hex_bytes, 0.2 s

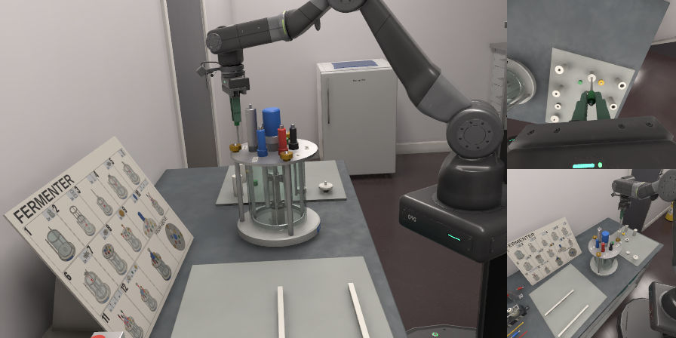R -74 300 1356, 0 100 0, -27 0 96, 14. Base. Camera 512, -3 32 95, 100 8 0

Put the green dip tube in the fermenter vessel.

802800603800800800FFB800800800
